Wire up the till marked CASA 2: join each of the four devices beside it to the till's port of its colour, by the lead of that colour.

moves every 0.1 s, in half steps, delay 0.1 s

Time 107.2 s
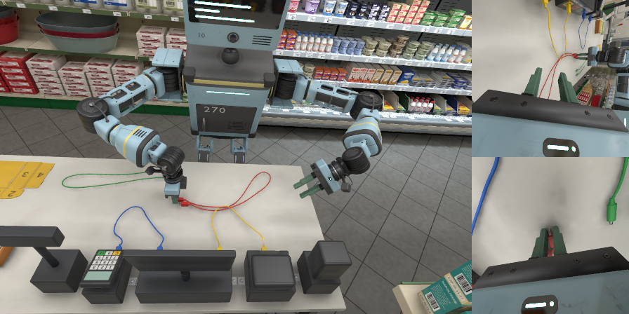C543 R462701396500600500494500600011e393631427 L570669389423562483437430532034e644623469

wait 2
R506472498
R515444496498498499500
R529444494493492498500
R543460492489484497500
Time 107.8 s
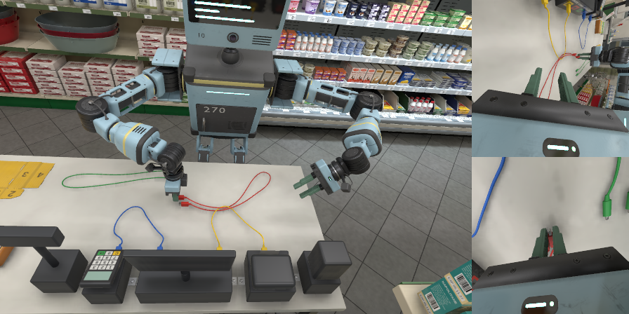C543 R463695396500600499494501600011e393628426 L570669389423562483437430532034e644623469

R559472490484476496500e533484478
R573480486481474493500e539486477
R581486484479472493500
R584484483479470491500
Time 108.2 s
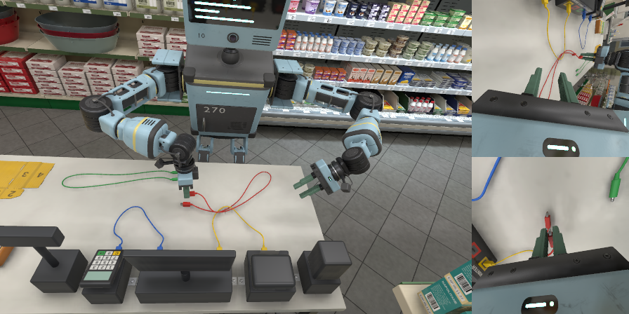C543 R476689394504599489478512597011e400625422 L570669389423562483437430532034e644623469

R587486484479470491500
R584488483479472493500e550498480
R586490482477472492500e553496481
R584492483479472491500e550500484
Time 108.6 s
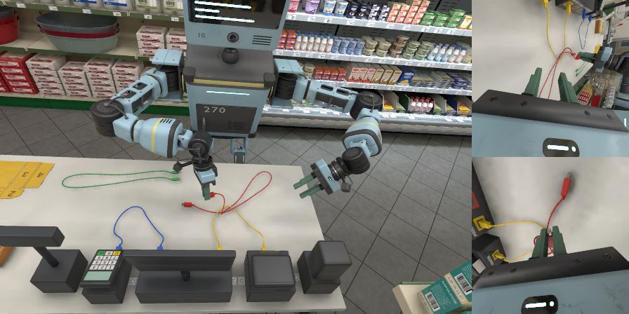C543 R494686390514596475459528586011e411625417 L570669389423562483436430532034e644623469

R585496485480472489500e548510487
R586494482483472484500e539514489
R584496483485470483500e535518492
R584498483485470483500e536520494
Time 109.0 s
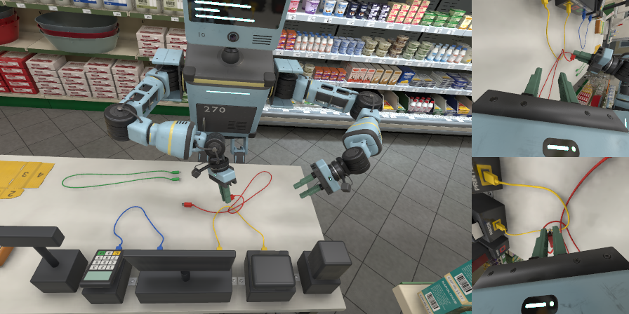C543 R513684386528590466445544571011e422626414 L570669389423562483437430532034e644623469

R584498483484472482500e538520496
R585502485484472482500e538522496 L496506499
R584500483485472483500 L478518494
R583502483485472483500 L457534489
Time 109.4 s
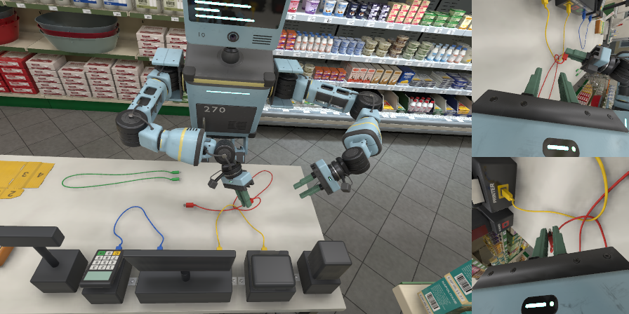C543 R532684382547581464438559552011e430630413 L570669389423562483437430532034e644623468

R572502484487474485500 L449540487
R557500488490480486500e531514500 L453536488e485504467
R536500494493488491500 L471522494
R514500498 L489508497
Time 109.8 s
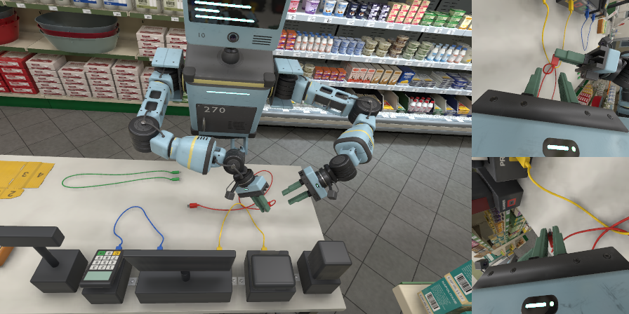C543 R548684379562572467437570534011e439635413 L560677386423562484437429532034e640625461

hold
hold
hold
hold
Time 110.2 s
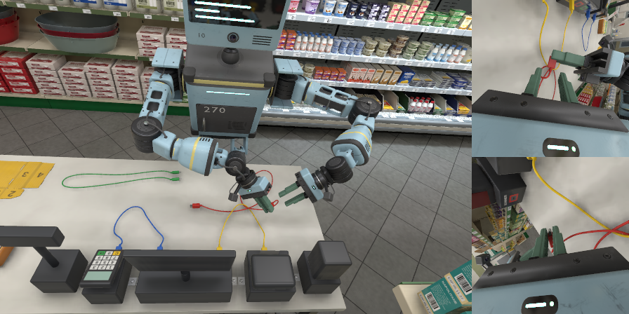C543 R550684379563571468437571532011e440635412 L559678386423562483437430532034e640625460

hold
R498500499
hold
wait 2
L480514495502502499500
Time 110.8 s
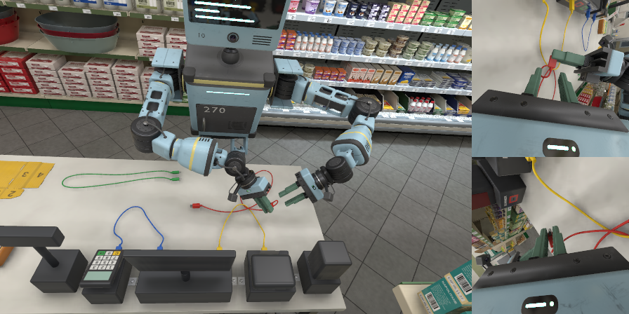C543 R549684379563571468437571532011e440635413 L559678386423562483437430532034e640625460

L457528489502504499500
L453532488
L462528492
L478518496
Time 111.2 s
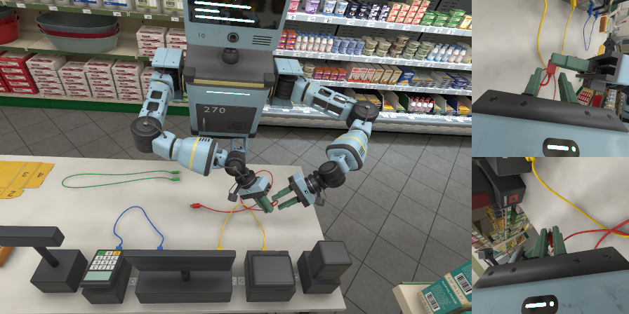C543 R549684379563571468437571532011e440635413 L552682384423562485437429532034e636627455

L491508498
hold
hold
L498500501500500500466
hold
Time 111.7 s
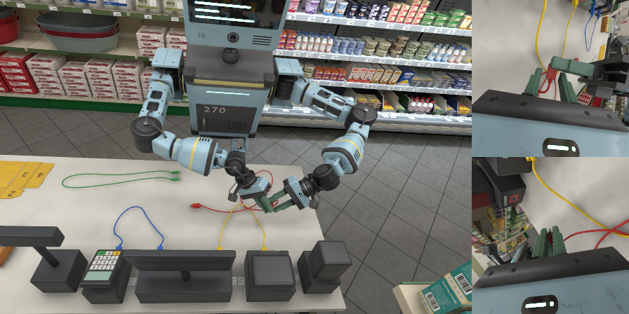C543 R549684379563571468437571532011e440635413 L549685384423562485437429532034e635628453

L500500500
hold
hold
hold
R500500500500500500523
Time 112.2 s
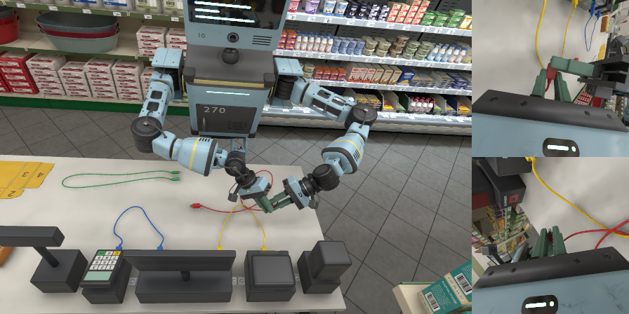C543 R549684379563571468437571532011e440635412 L549685384423562485437429533017e635628453

hold
hold
hold
hold
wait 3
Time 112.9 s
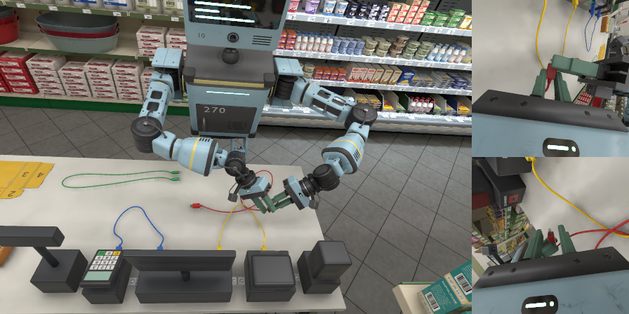C543 R549684379563571468437571532034e440635413 L549685384423562485437429532017e635628453

R487490504500500500492
R464472512
R448464515502496506507 L511500495496496495500
R445472511506488515500e461456501 L533502485494488485500
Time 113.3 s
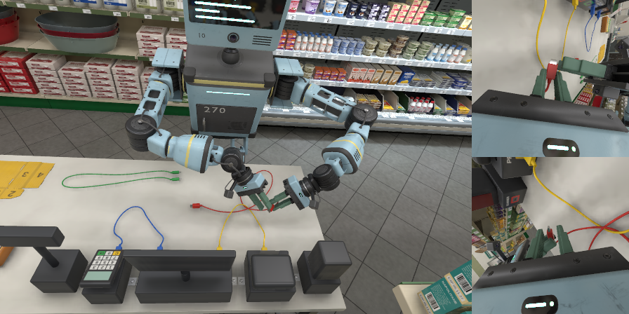C543 R544680380563571468437570532026e436634412 L549685383423562485437430532017e635628453

R442482508508482523500e469450500 L552502477492482477500
R433486504510480528500e471456502 L563502474491480474500e508458512
R426490504512480530500e472466504 L563504474492478471500
R422486503512478530500e474468505 L562502470489478470500
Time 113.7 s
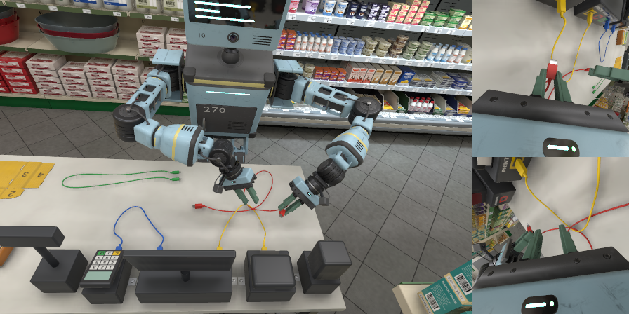C543 R530677382552583480422556527034e428625413 L561685378438573471422444527017e637622455

R418488504511478530500e476474505 L563506472489478470500
R422486503509478531500e481472505 L565504471492478471500
R422488503507480531500e485472506 L565504471496478470500e497486497
R422488503503480532500e485470506 L564502470497478468500e494494493
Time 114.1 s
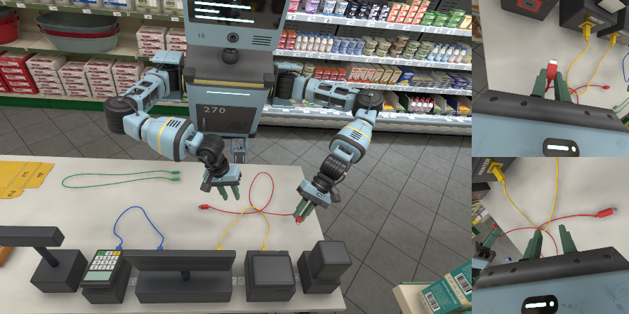C543 R513674382534594493408535516034e422618414 L574686372461581457408465516017e637615456

R419490502503480532500e485472506 L566506469497478468500e488490487
R420490504503478532500e487474506 L564504470497480468500e485490483
R428486502502480529500e490474507 L558500471498480469500e489500482
R436492501503484526500 L553504475499482473500e489506482
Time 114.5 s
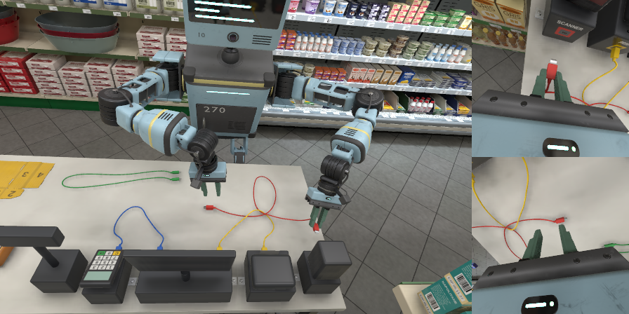C543 R495671383512599498401512501034e419612415 L588687365489587451401488502017e635612454

R454494500502490520500 L539504483499488482500
R478498502501494510500 L521502492499494490500
R494496502
L500500500
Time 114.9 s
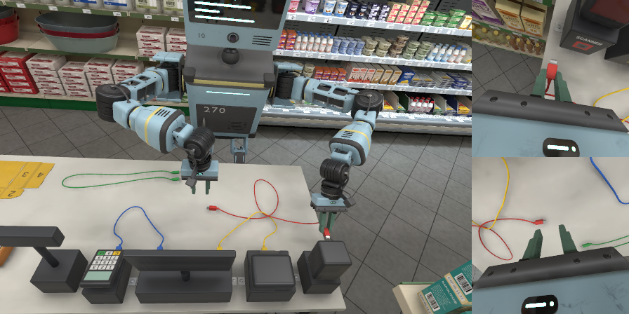C543 R487670383501600500400501494034e417609416 L595687362503587450400500494017e633613451

hold
hold
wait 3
R502502499
hold
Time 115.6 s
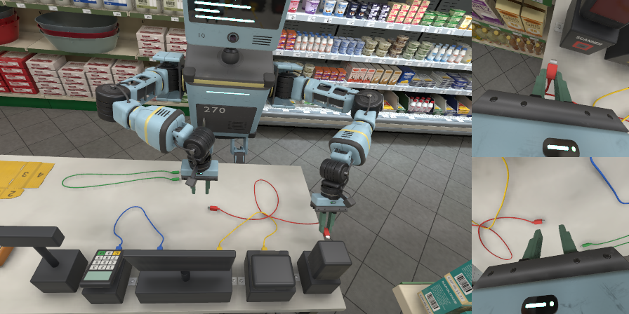C543 R487670383501600500400501494034e417609416 L595687362503587450400500494017e633613451

hold
hold
L480510489
L459518478502498499500
L448522471
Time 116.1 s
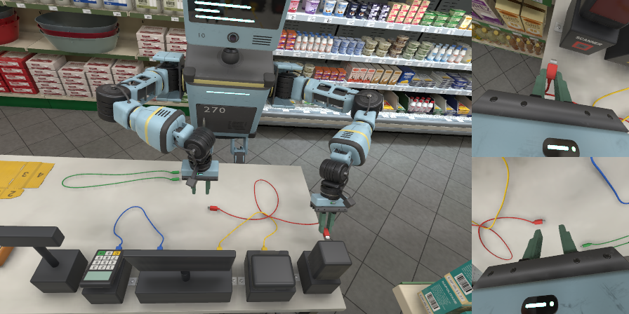C543 R488670383501600500400501494034e418609416 L594688361502587450400500494017e632613450

L448522471
L456520471
L470514469
L484506473
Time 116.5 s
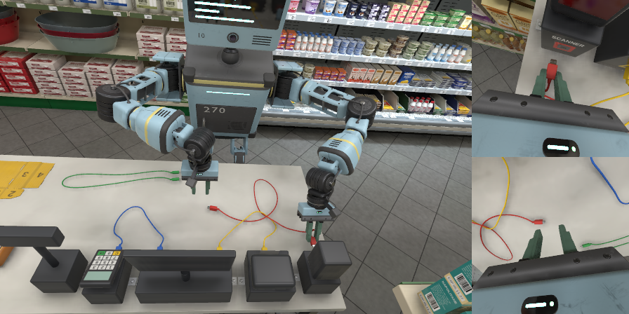C543 R487670383501600500400501494034e418609416 L583693355503587451400500493017e624616440

L495502481
L501500487
hold
hold
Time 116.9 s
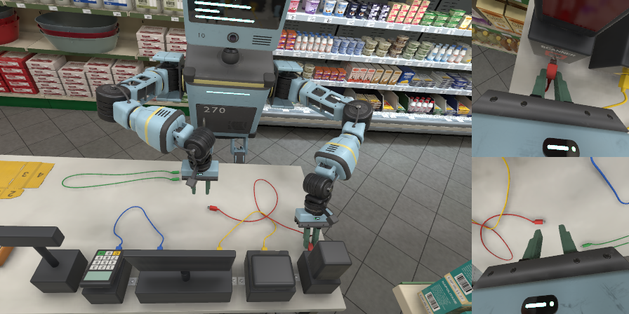C543 R487670383501600500400501494034e418609416 L581694350503587451400500493017e621617437

hold
L501498496
L499498490e493492496
L499500488
L501500487
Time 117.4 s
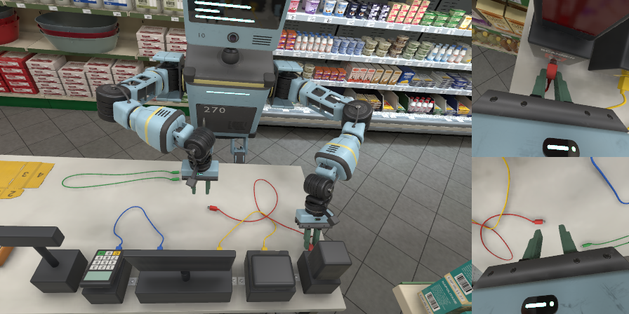C543 R487670383501600500400501494034e418609416 L581694349503587451400500493017e620616436

L500502484
L502502479
L503502481
hold
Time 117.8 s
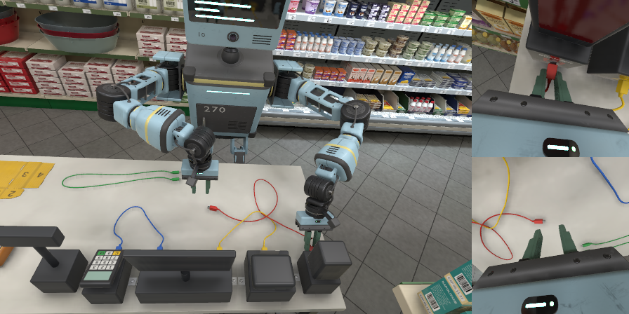C543 R487670384501600500400501494034e418609416 L581693348503587452400500493017e618617435

hold
hold
L502500479
L503500472
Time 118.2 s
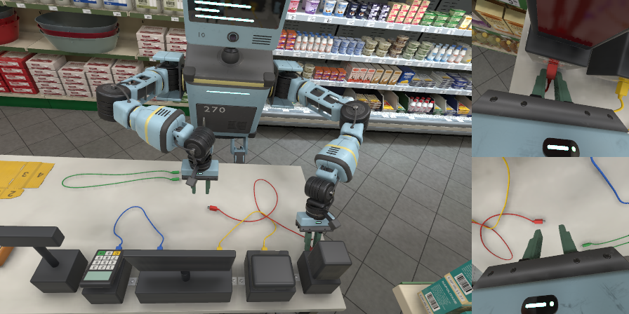C543 R487670383501600500400501494034e418609416 L581693347503587452400500494017e618617435

L502500470
hold
hold
L503500487
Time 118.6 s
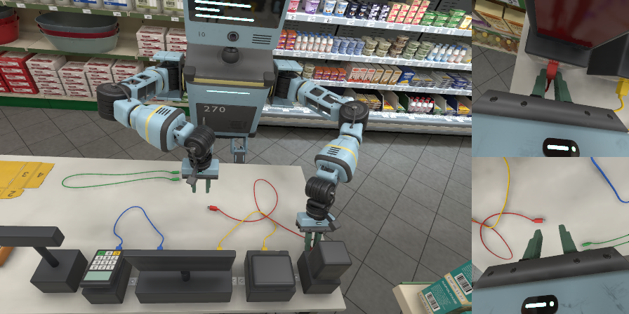C543 R487670384501600499400501494034e418609416 L581693347503588453400500494017e617617434

L501500502
L501500504
hold
hold
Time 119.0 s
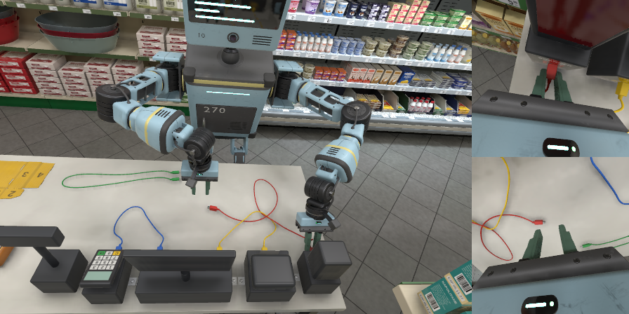C543 R487670383501600500400501494034e417609416 L581693347503587451400500494017e618617435

hold
L499498502500500500517
hold
hold
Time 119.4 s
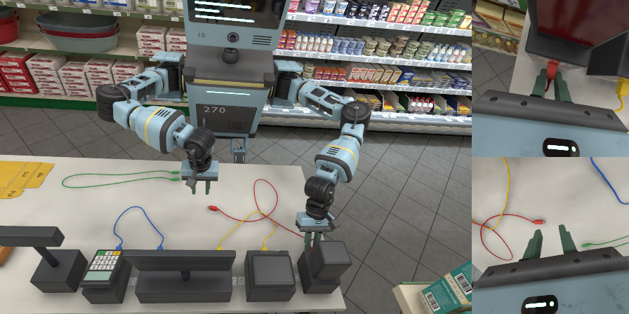C543 R487670383501600500400501494034e418609416 L581693347503587451400500494021e618617435

hold
R500502500500504500500 L501498502
R503508503501520502500 L496478516
R505516505501540502500 L488454532e518468520
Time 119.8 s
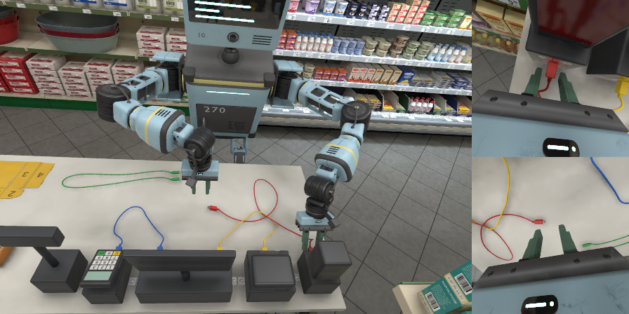C543 R487670383501600500400501496034e418609416 L581693347503587451400500494034e619617435

R508522506500554500500 L472448547498500509500e527466530
R508524508500560500500 L454456559499500517500
R508526508500562500500 L435468566498500523500
R508526506500562500500 L427478566499500527500
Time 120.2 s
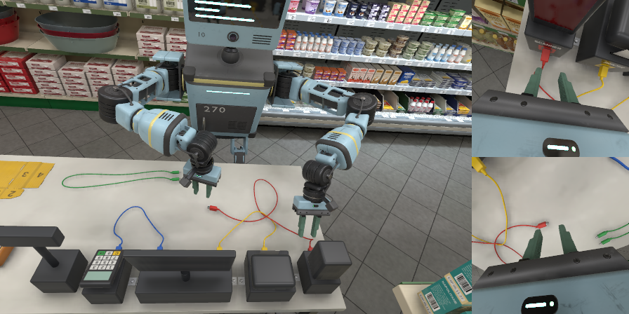C543 R489675385500600500405500532034e419610416 L575683357498586450400494494034e624611441

R508526506500562500500e506500498 L421482566500500529500
R508524506498562501500 L421482566497500528500e515500517
R510524507500562500500 L423482565497502528500
R510524507500562500500 L423482565499502527500
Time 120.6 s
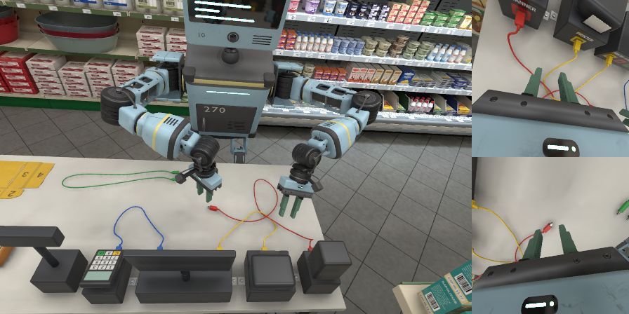C543 R491680386500600500430500571034e421611415 L558679372480584449404473493034e629611446

R508528506500562500500 L421484568499500527500
R508524506500562500500 L423482565497500528500
R508526508500562500500 L423482565497502528500e499516498
R508524506500558500500 L426484562499502527500e496516493
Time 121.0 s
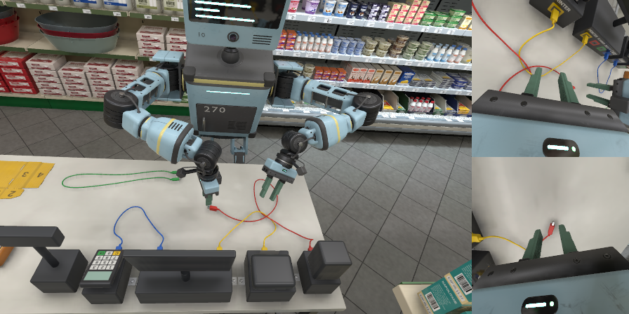C543 R493686388500600500470500595034e423614414 L541674386463577448411454494034e631615448

R507518504500544500500 L439486550500500523500e495518491
R505512503500528500500 L456492537500500516500e493518491
R505506503500518500500e508484500 L464490529497500513500
R506508507500516500500e530434504 L465494531499500513500
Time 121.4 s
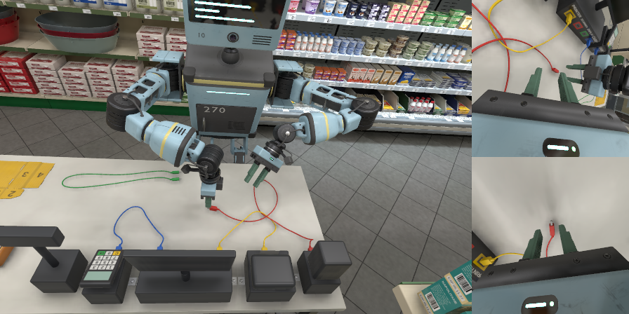C543 R494690389500600500504500600034e424615414 L528671398451569447420440495034e630618446

R503506503500514500500e536420509 L464492533499500513500
R501498496498510499500e527442509 L456488537498500515500
R498502499500506500500 L463494531499502513500
R498502501500502500500 L482498516500500506500
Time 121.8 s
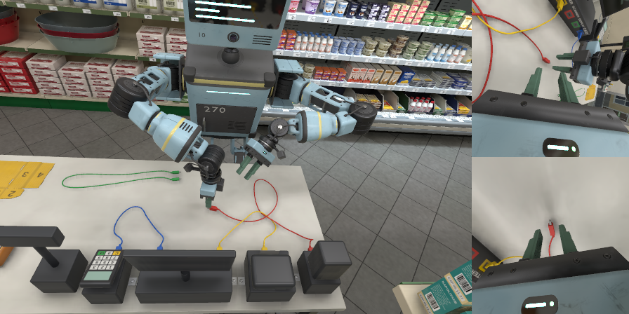C543 R495691389500600500514500599034e430603415 L520669405444563447427432495034e627622443

L495498504499500502500
hold
L500500500
L500500500
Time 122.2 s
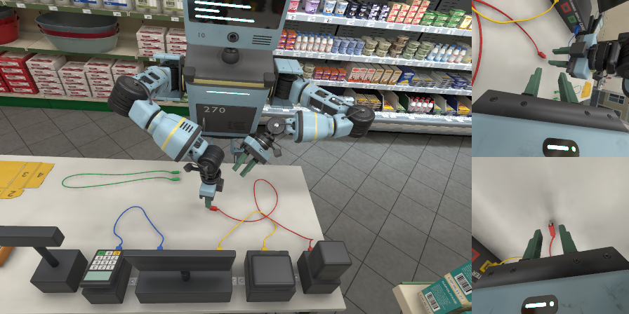C543 R495691389500600500515500599034e430602415 L517669407442561447429429496034e626624442

hold
R500512500
R500534500e509514495
R498546501e511516495
R498544501e517512495
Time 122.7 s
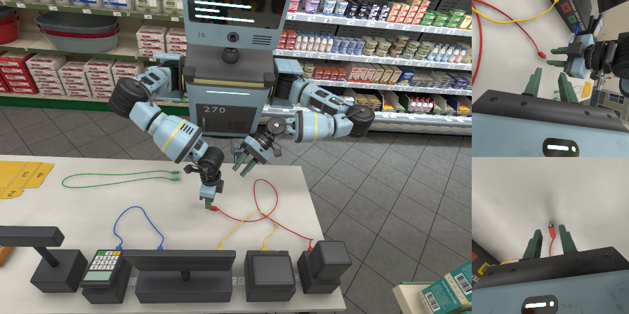C543 R495694389500600500515500599034e431604415 L517669407442561447429429496034e626624442

R500530500
R502516499
hold
hold
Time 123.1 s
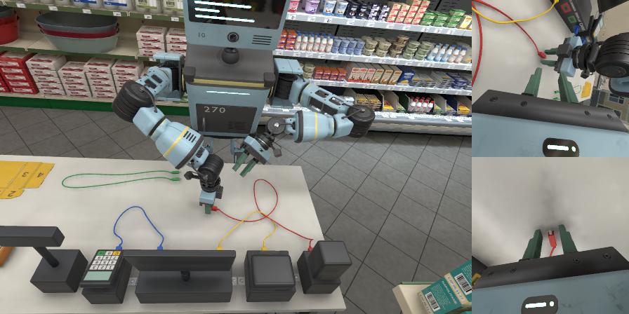C543 R494701389500600500515500599034e433606414 L517669407442561447429429496034e626624442

R498500501500500500466
hold
hold
hold
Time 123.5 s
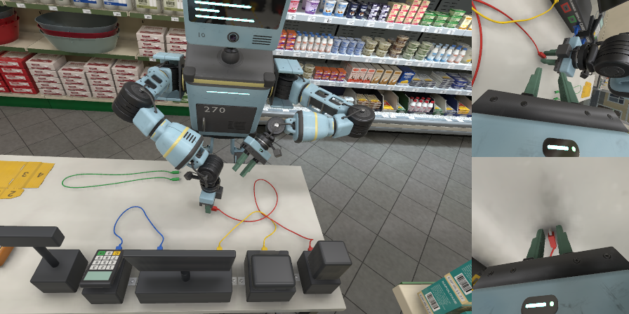C543 R494702389500600500515500599016e433606414 L517669407442561447429429496034e626624442

hold
hold
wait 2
R502470499
R504442499498496501500
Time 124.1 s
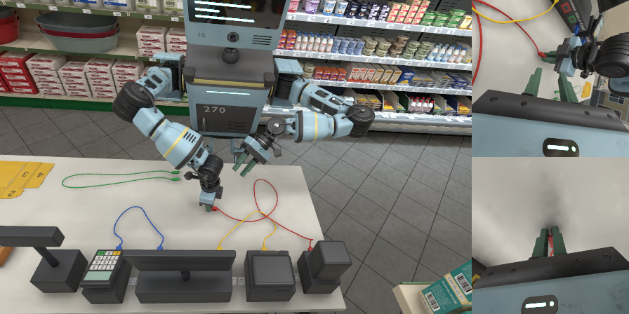C543 R494701389500600500515500599011e433606414 L517669407442562447429429496034e626624442

R508446500491476496500
R509468502482456495500e486468510
R508480500475446492500e484472511
R510486497473442493500e480478510
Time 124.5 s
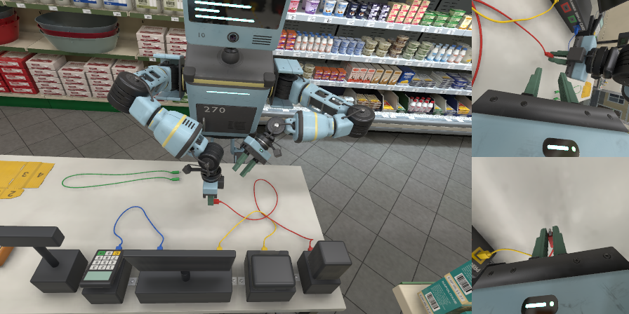C543 R496691389504599491493510599011e431599416 L517669407442562447429429496034e626624442

R510490497473440493500e477486508
R510490497473440493500
R510494499474442491500e462510504
R512490499476442488500e449526502
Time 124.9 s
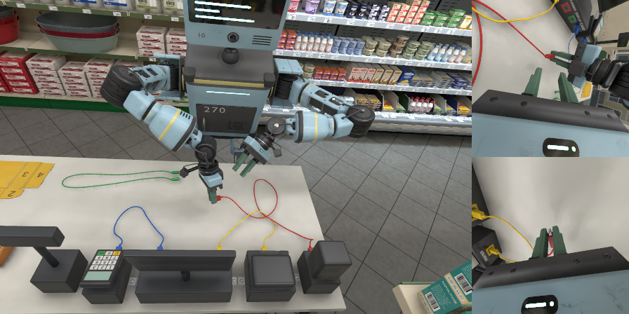C543 R498689389517595475451530582011e426596418 L517669407442562447429429496034e626624442

R512492499481440483500e440532507
R510492499486440479500e439526511
R510494499490446478500e447528511
R510492499492450477500e449540510
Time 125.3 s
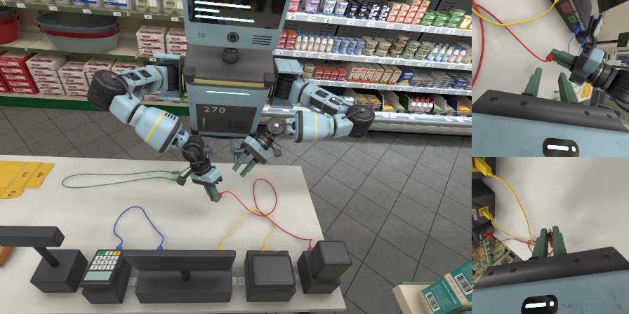C543 R501687389541588476427548549011e414601419 L517669407442562447429429496034e626624442

R508494500492452479500e449556510 L494508493
R508496498492454479500e453576509 L480522481
R508494500492452479500e457594510 L470530473
R506496500493452481500e468598511 L466536468
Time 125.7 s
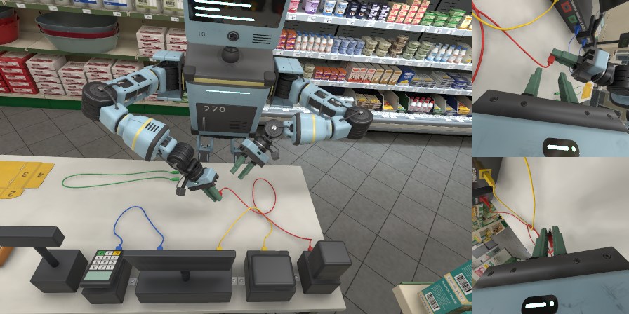C543 R503686389561578489424562520011e403613421 L515672405442562447429429496034e624625440

R506492500491456482500 L466532468
R504494501492472488500 L478522479
R502500501496486495500 L492512492
L499502498
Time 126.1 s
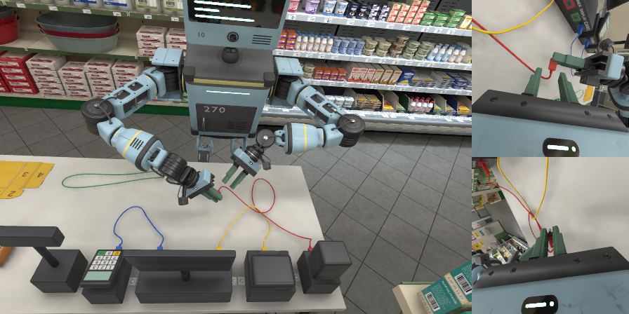C543 R504684388571571502429571497011e399629423 L509678399442562447429429496034e617630435

hold
L500500500
hold
L498500499
L485510490500504500500
L467522478498506501500
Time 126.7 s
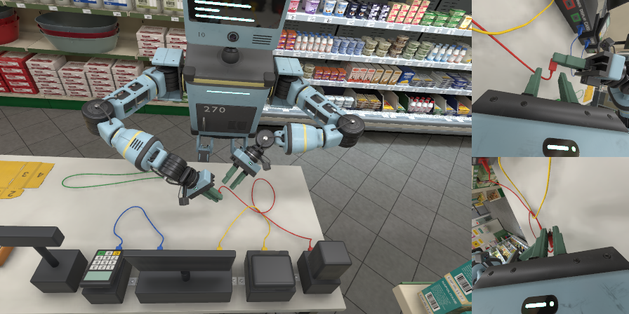C543 R504684389571571503429571496011e399629423 L508678399442561447429429496034e617631434

L463528473
L468526476e467514480
L481518485
L492508494
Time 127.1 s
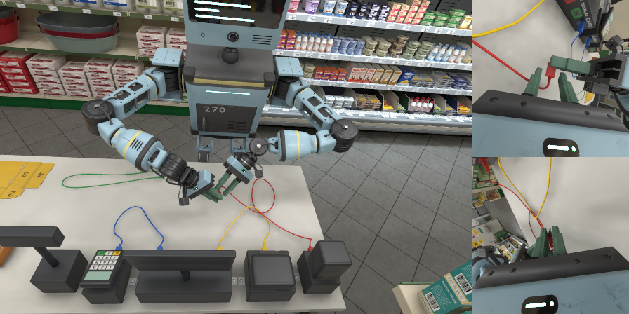C543 R504684389570571503429571496011e399629423 L501683394440561448429429498034e610634430

L499502498
hold
L499500498500500500466
L500500500
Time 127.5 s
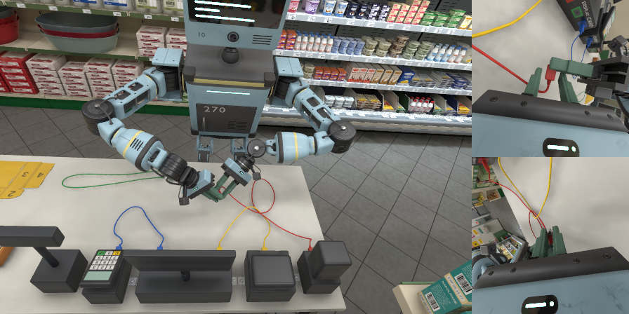C543 R504684389571571503429571496011e399629423 L500684393440561448429429498034e609635430

hold
hold
hold
R500502500 L500500500
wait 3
R500500500500500500523
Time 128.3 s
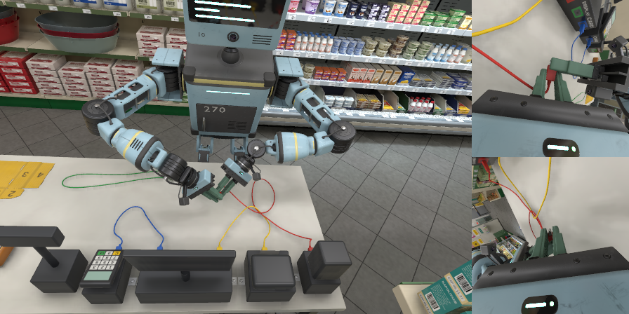C543 R504684389571571503429571496011e399630423 L500684393440561448429429498017e609635430

hold
hold
hold
R490492501500500500492
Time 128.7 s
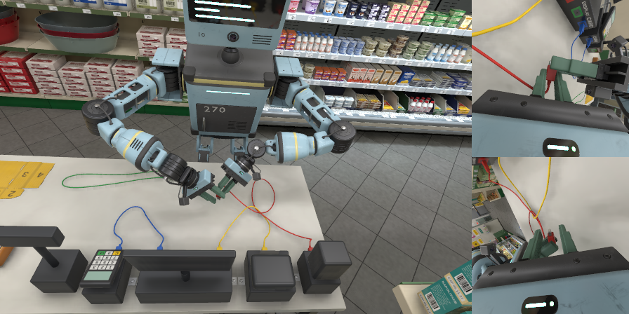C543 R504684389571571503429571496034e399630423 L500684393440561448429429498017e609635430

R467476501
R450464499499500504507 L502502491500500494500
R450468499499500517500 L503502472501500481500
R452478501500500529508 L505502453502498470500
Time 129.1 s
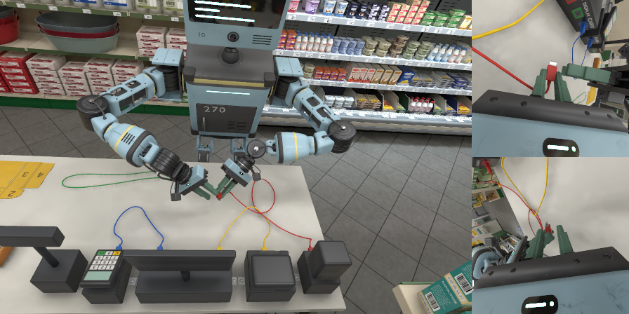C543 R496679389568573502427568496032e394627426 L501685392442563448427432498017e609634429

R453484503500500535500 L507504444503496466500e448436469
R449486504500500535500e504444501 L507506442504496463500e440438471
R445486503498500536500 L505502443504498463500e435446475
R445486503498500538500 L505502443502498464500e434454479
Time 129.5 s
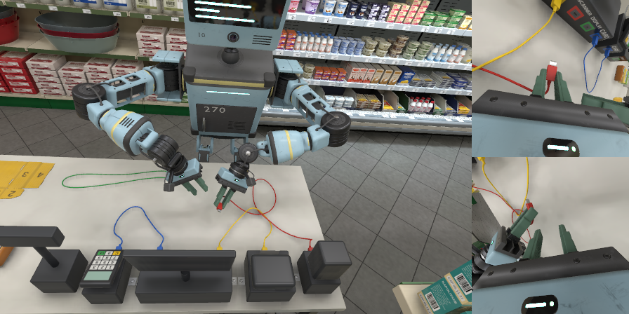C543 R486675389548588502412548495034e394617427 L502686379462577448412453496017e598622423

R445488505500500537500 L507506442502498464500
R447484502500498537500 L506502440502500464500
R445486503498498538500 L504504441502500464500
R447488502498500536500 L503504445500500465500
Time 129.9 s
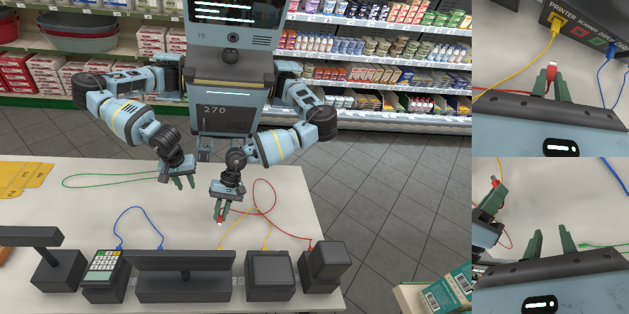C543 R474673390521598501402521494034e395608427 L503687367484585450402479495017e583614419

R453488503498500532500e513468503 L501504452502500468500
R465490501500500523500e511474501 L500502465502500477500
R482494501499500513500 L501500481
L502500493499500496500
